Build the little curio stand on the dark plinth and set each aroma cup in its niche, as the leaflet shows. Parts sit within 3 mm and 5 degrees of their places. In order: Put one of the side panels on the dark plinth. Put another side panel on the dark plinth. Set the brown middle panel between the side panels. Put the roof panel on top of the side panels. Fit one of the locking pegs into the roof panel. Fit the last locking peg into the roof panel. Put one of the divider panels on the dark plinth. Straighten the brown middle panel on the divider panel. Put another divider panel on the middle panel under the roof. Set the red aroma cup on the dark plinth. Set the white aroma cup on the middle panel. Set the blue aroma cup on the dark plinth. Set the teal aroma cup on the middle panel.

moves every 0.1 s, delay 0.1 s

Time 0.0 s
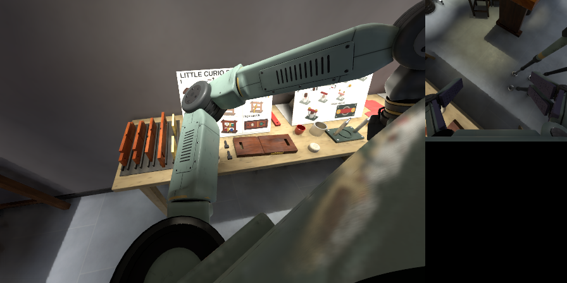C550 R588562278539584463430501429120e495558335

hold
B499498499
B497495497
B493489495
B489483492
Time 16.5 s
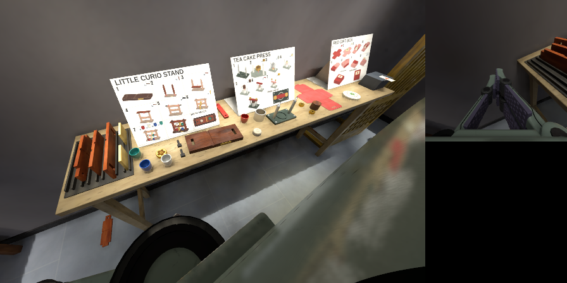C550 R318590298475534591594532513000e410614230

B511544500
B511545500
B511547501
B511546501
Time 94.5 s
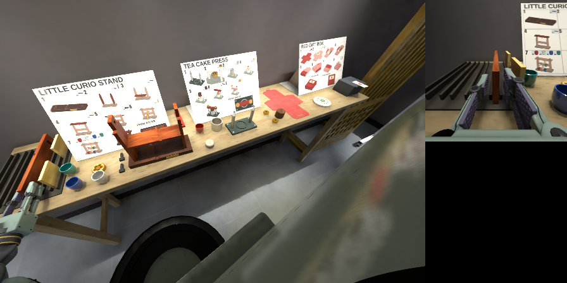C550 R343620298460505592592500540031e446648212

R500500500500500500500
hold
hold
hold
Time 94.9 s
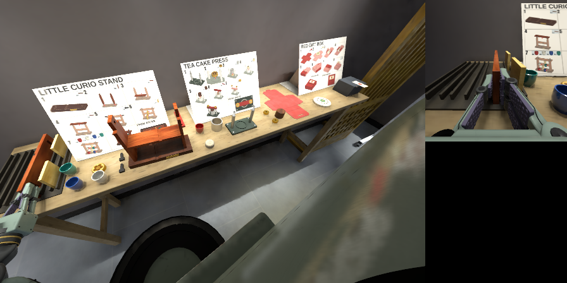C550 R343620298460505592592500540012e446648212

hold
hold
hold
hold
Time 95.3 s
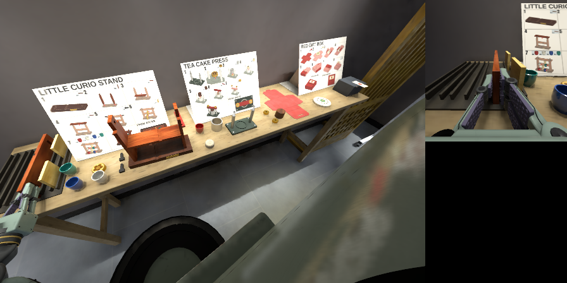C550 R343620298460505592592500540012e446648212

R500489500
R500476500
R500463500
R501456499
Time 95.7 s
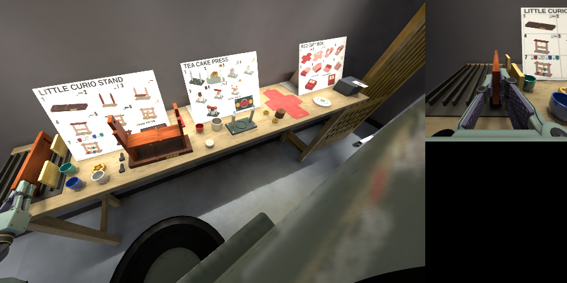C550 R342611298460507592592500540012e443644210

R503452496502500497500
R507449491503499492500
R514452484505498485500
R519455478506497479500
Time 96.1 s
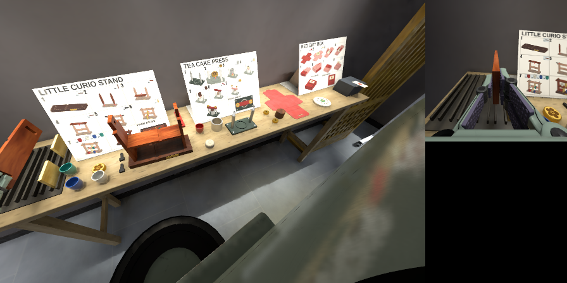C550 R346590294460509591590486541012e437634202

R522459477507497476500
R524460480507499474500
R527462485506501473500
R528465492505504474500
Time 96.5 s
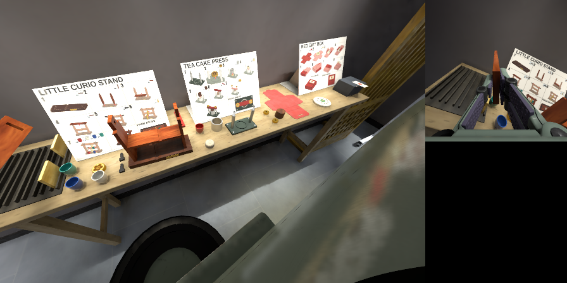C550 R357573286463518591577450540012e435622191

R529467499505506474500
R531469506504509474500e488469492
R532472514503512476500e484470499
R533474520502515477500
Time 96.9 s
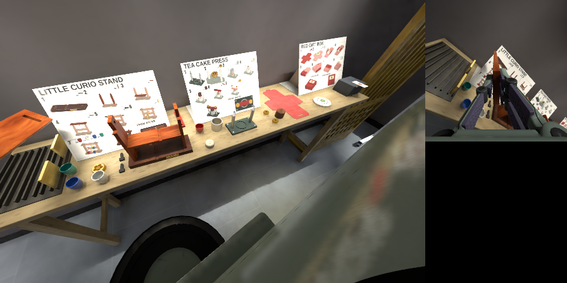C550 R370559288484525596556423529012e429608188

R533479527500518480500
R533482531499520482500
R532485534499522484500
R531489536499523486500
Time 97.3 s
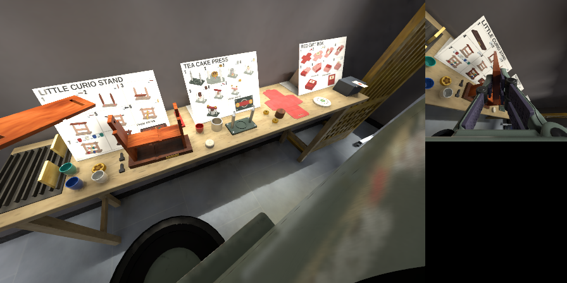C550 R384551300521527594539410517012e418598197

R531492538498524488500
R530494539497525491500
R529496537497525493500
R528499537498525493500
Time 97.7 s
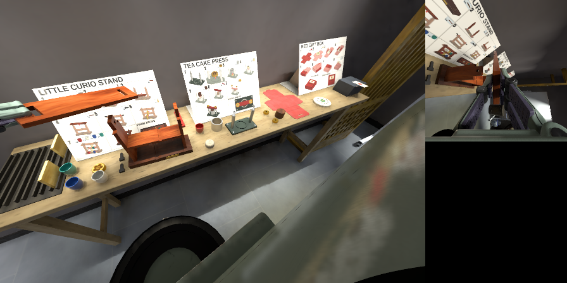C550 R398549317559526576530405509012e407591217

R526501536498525494500
R526502535498526495500
R525503534498525496500
R523506531498523497500
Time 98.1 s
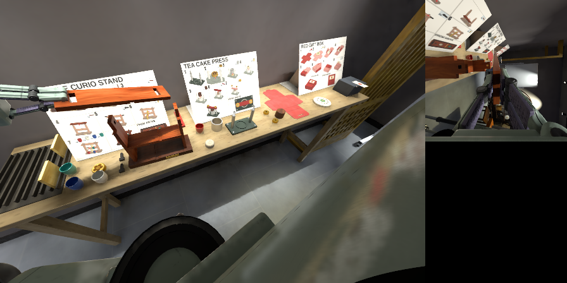C550 R409550332586523546525403502012e401586243

R517511523499517497500
R510515514500510498500
R504515506500505498500
R501511502
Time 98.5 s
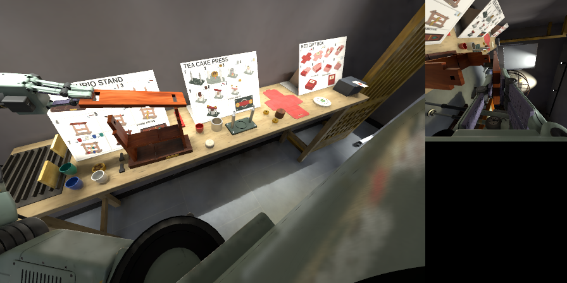C550 R414555339593521529523403499012e402586256

hold
hold
hold
hold
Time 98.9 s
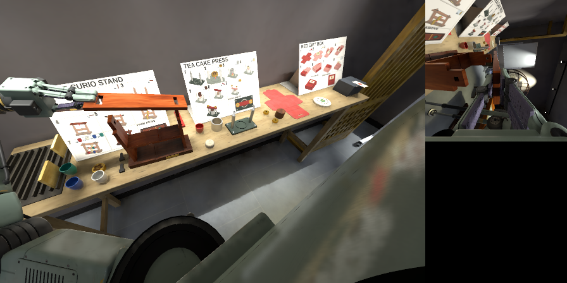C550 R414557339593521529523403499012e402587256

R500500500
hold
hold
hold
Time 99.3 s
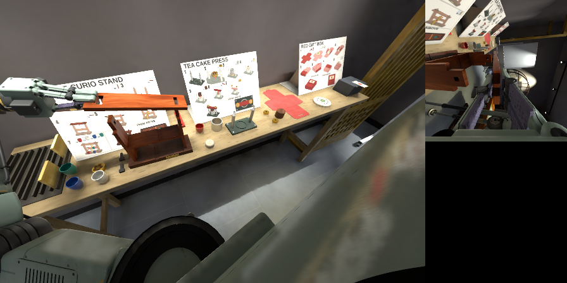C550 R414557339593521529523403499012e402587256

R500503499501500498500
R499507499501500497500
R498508500500499497500
R498507500500499498500
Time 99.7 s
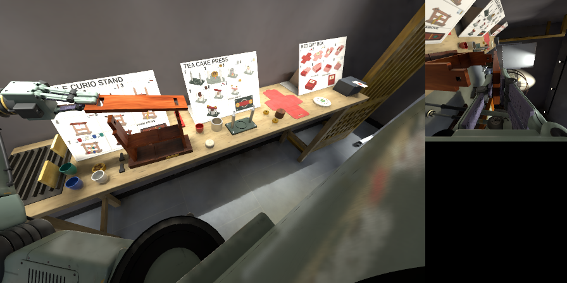C550 R414559339594519529520402498012e402590255

R498504500
R498502501501500499500
R498501502
R498501501
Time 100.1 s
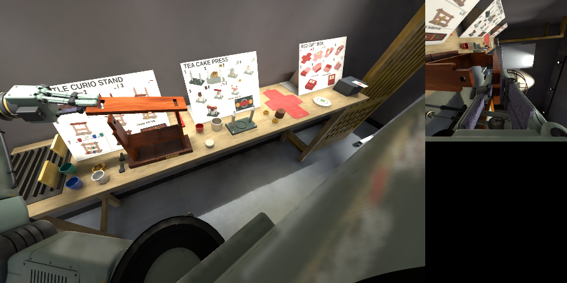C550 R413561339594518530520402498012e402591255

R498500501
R498502501500500499500
R498508501500500496500
R498515500500500493500
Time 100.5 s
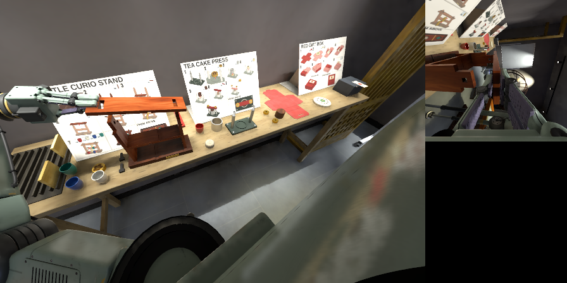C550 R412562340594517529518402498012e402592256

R498519500501500492500
R499519500501500492500
R500517499501500493500
R500512499501500495500
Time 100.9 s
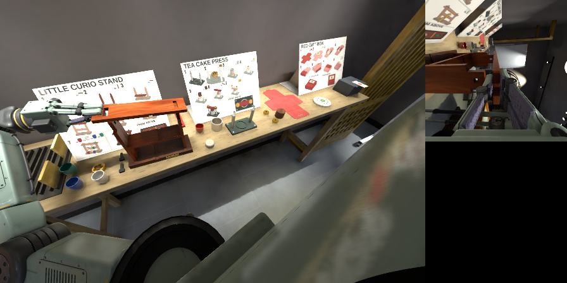C550 R412571340595506529507400497012e404601255

R500505500
R501501500500501499500
hold
hold
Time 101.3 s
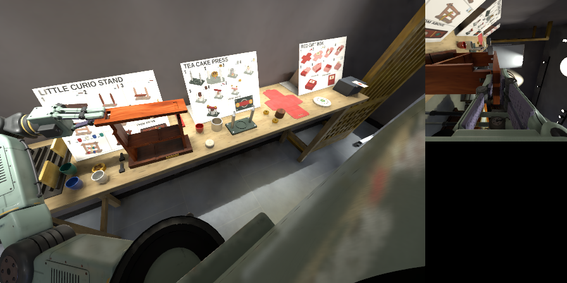C550 R412572340596504529505400497012e405602255

hold
R500500500
R500501500500501500500
R499502501
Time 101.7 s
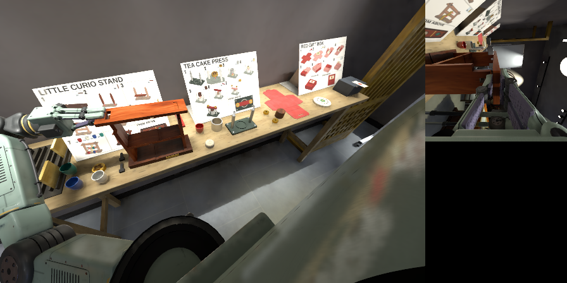C550 R412572340596505529506400497012e405602255

R498501502
R498501501
R498501501
R499502501500501499500
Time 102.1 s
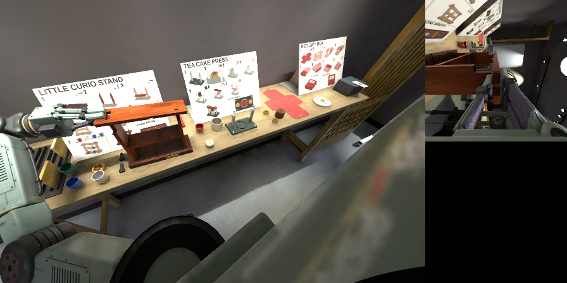C550 R411573340596504528506400497012e405602256

R501502500499500499500
R501502500499500499500
R501501499499500498500
R501501500
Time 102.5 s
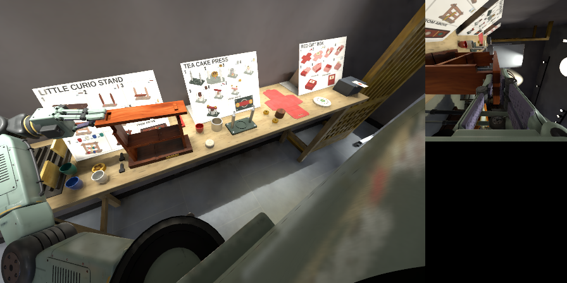C550 R411574340596504528504400499012e405602256

hold
hold
hold
hold
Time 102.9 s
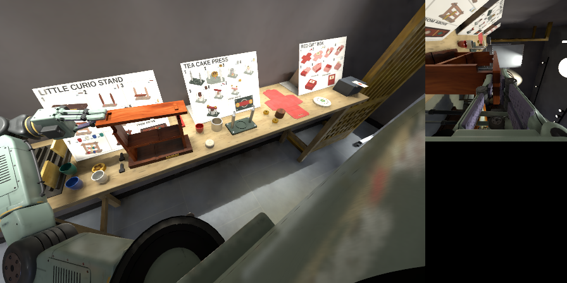C550 R411574340596503528504400499012e405603256

R500505499500500497500
R499510499500500495500
R499514499500500495500
R499514500500500496500
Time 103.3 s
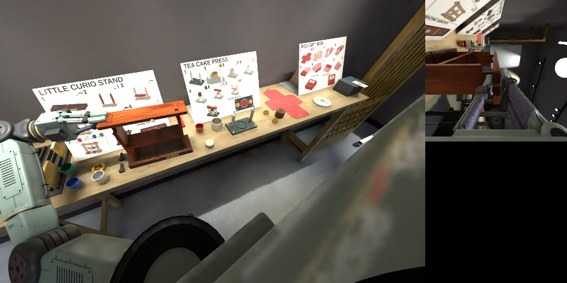C550 R411578340596499529499400499012e406606255

R500513500
R500510500
R500506499
R500502499
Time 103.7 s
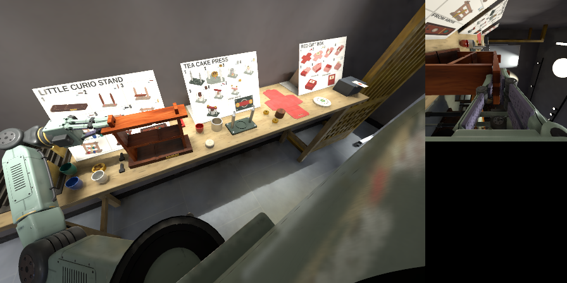C550 R411583340596498529498400499012e407609255

hold
R500500500
hold
hold
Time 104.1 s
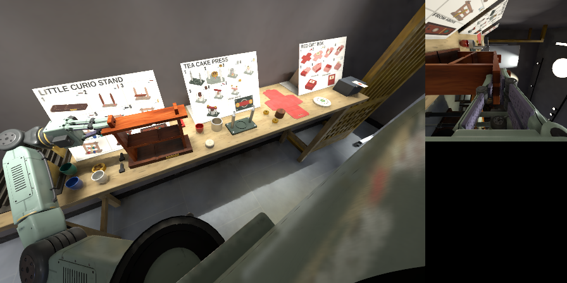C550 R411583340596498529498400499012e407609255

R500500500500500500518
hold
hold
hold
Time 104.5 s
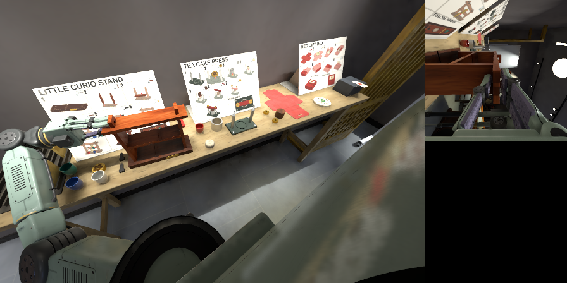C550 R411583340596498529498400499027e407609255

hold
hold
hold
hold
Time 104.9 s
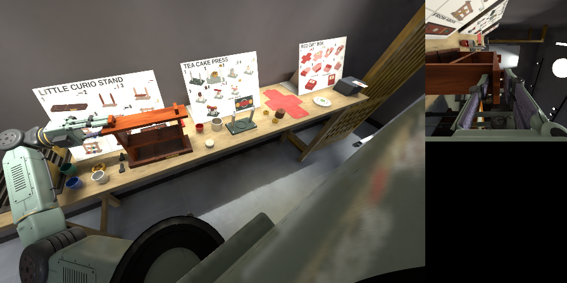C550 R411583340596498529498400499030e407609255

R490500497
R478501493500500501500
R472505488500498505500
R474511484500496510500
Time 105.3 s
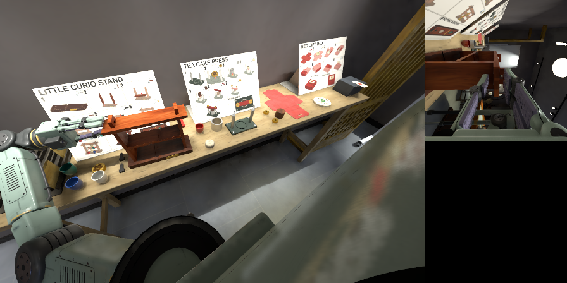C550 R403584337595500530501400499030e406605256

R489518481500493517500
R505524481499490523500
R512526480499490526500
R512526481498491527500
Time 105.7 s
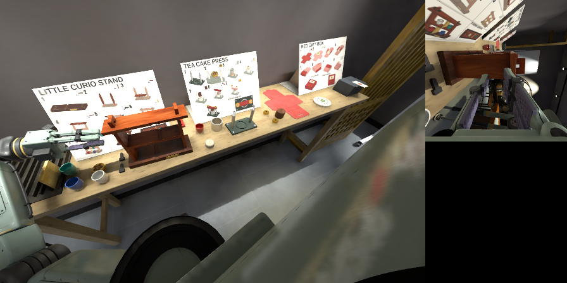C550 R403593329586529541531405502030e406607240

R510524484496492527500
R509521486494494527500e504492464
R508518489492495526500e501485472
R506516491490496526500e499481479
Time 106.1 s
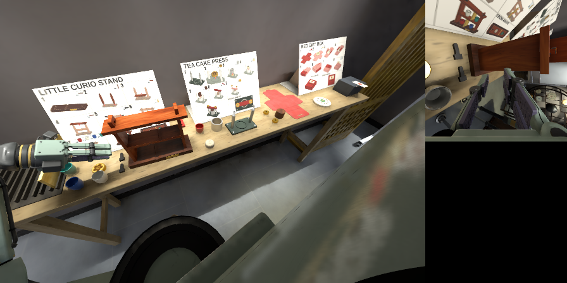C550 R407602323564563545565425513030e408605225

R504513494488497525500e496476488
R502510496486497525500e494471495
R502508498486497525500
R502507498486497524500
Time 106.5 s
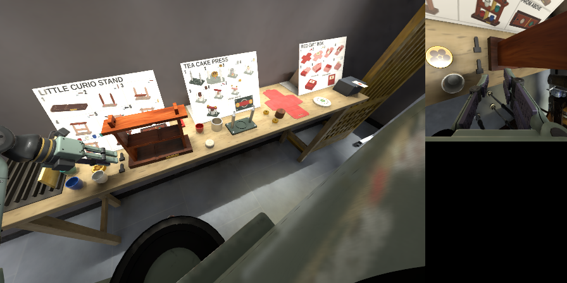C550 R408607321532589533586458528030e405593222

R501507498486497523500e494452501
R501507498487498521500e495450505
R501510499489498517500e497465507
R500514500492499512500e497484509
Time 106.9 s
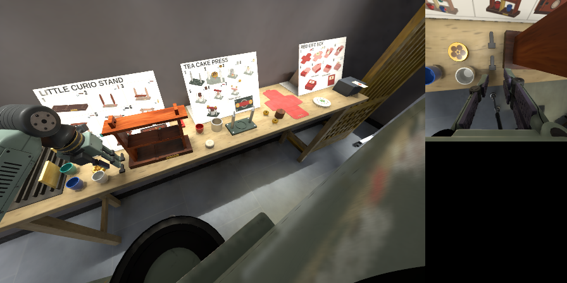C550 R408610320501599515593493537030e403574224

R499513501496499506500
R500510501
R500507500
hold
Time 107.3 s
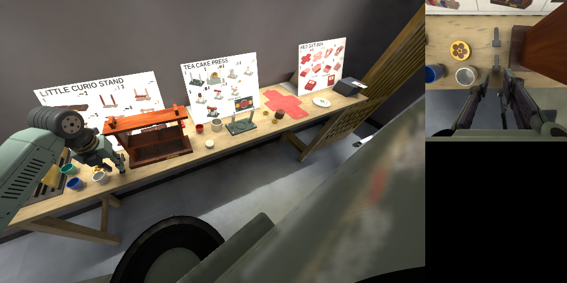C550 R408617320496599511593500538030e403576226

R501500500
hold
hold
hold
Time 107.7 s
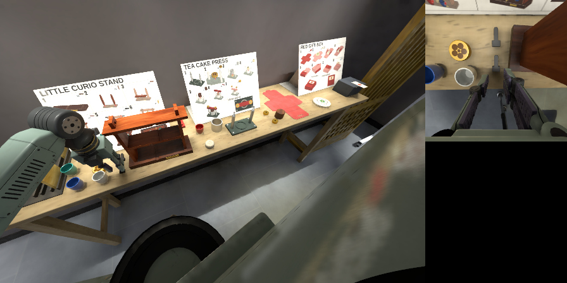C550 R409617321496599511593499538030e403576226

R499509501500501501497
R499519503
R500522503500501500497
R500520502
